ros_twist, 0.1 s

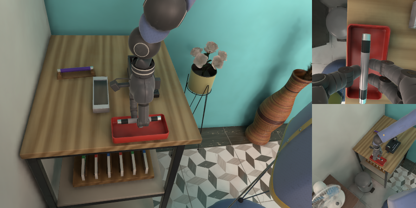R 573 192 67, -1 -1 -100, 70 -72 0, 10, tips 0 -16 174, 15 16 177, -15 16 177. Base. Camera 297 619 616, 34 -64 -69, -83 -55 10

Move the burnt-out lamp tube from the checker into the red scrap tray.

twist: {linear: {x: 0.003, y: -0.005, z: -0.098}, angular: {x: 0.00, y: 0.00, z: 0.00}}
gripper: {position: 0.000}
thumb: {thumb_x: 0.000, thumb_y: 0.000, thumb_z: 0.000}
index: {index_x: 0.000, index_y: 0.000, index_z: 0.000}
middle: {middle_x: 0.000, middle_y: 0.000, middle_z: 0.000}
cmd_vel: {linear: {x: 0.000, y: 0.000}, angular: {z: 0.00}}
